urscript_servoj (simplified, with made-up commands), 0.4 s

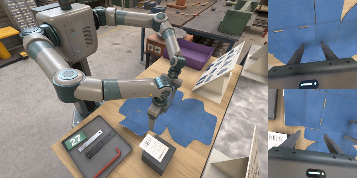R joints 88 20 -97 65 94 -80 45, 741 -121 66, -1 6 -100, 0 100 6, 100. L joints 90 25 -112 75 118 -51 -53, 706 75 19, 0 -43 -90, 100 0 0, 70. Torso joints 722. Base. Camera 866 -518 694, -40 59 -70, 83 55 -1
right: servoj([1.5377, 0.3408, -1.6935, 1.1359, 1.6439, -1.3995, 0.7898])
right: rq_move(56)
left: servoj([1.5668, 0.4441, -1.9581, 1.3010, 2.0520, -0.8935, -0.9298])
left: rq_move(115)
set_torso([0.722])
set_base([0.000, 0.000, 0.0000])

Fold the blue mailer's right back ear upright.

right: servoj([1.4865, 0.3079, -1.7056, 1.0899, 1.5990, -1.3627, 0.7834])
left: servoj([1.5471, 0.4348, -1.9655, 1.2868, 2.0423, -0.8791, -0.9341])
set_base([0.000, 0.000, 0.0001])
